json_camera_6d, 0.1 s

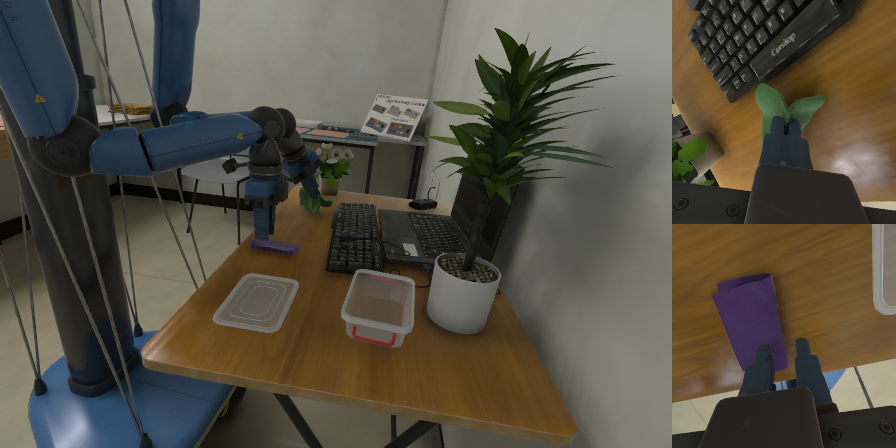R -156 16 762, -9 92 38, -20 35 -91, 23. L -63 -88 995, 33 70 63, -72 62 -32, 2. Base. Camera 1116, 9 -92 -38
{"right": {"position": [-0.156, 0.016, 0.762], "rotation": [0.976, 0.155, -0.154, -0.201, 0.355, -0.913], "gripper": 0.023}, "left": {"position": [-0.063, -0.088, 0.995], "rotation": [0.618, 0.347, -0.706, -0.715, 0.620, -0.321], "gripper": 0.002}, "base": [0.000, 0.000, 0.000]}

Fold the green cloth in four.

{"right": {"position": [-0.156, 0.016, 0.762], "rotation": [0.976, 0.154, -0.155, -0.201, 0.355, -0.913], "gripper": 0.023}, "left": {"position": [-0.079, -0.070, 0.991], "rotation": [0.616, 0.345, -0.708, -0.694, 0.663, -0.281], "gripper": 0.000}, "base": [0.000, 0.000, 0.000]}
